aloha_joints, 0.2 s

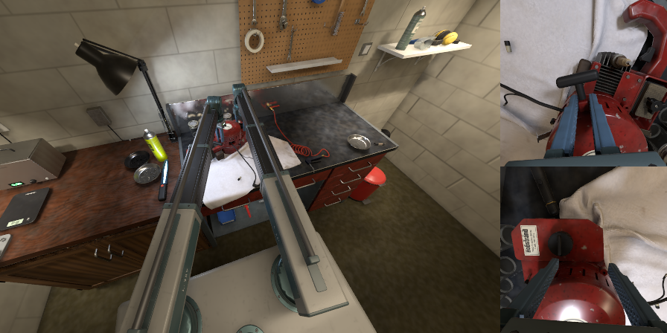R joints 6 236 236 0 -89 -111, 923 -263 155, 2 0 -100, -97 -26 -2, 80. L joints -20 214 216 0 -90 -28, 833 -109 155, -1 1 -100, 74 67 0, 17. Torso joints 806. Camera 35 -26 851, 60 -20 -77, -32 -95 0
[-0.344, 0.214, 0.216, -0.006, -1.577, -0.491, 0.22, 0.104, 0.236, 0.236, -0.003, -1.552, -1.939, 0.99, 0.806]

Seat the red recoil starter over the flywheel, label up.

[-0.341, 0.215, 0.217, -0.014, -1.577, -0.526, 0.00, 0.104, 0.236, 0.236, -0.003, -1.552, -1.939, 0.99, 0.805]
